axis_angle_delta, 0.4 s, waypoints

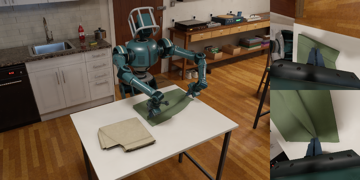R 531 -203 847, -41 -1 -91, 91 2 -41, 2. L 403 217 841, -69 -1 -72, 72 0 -69, 4. Base. Camera 1622 -822 1722, -80 37 -47, 44 90 -3

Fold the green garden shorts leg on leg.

right position: 1.0 0.0 -0.8; rotation: -0.08 1.00 -0.01 0.7; gripper: 0.0
left position: 0.5 0.1 -0.4; rotation: 0.09 1.00 0.00 1.0; gripper: 0.0
base: 0.0 0.0 0.0
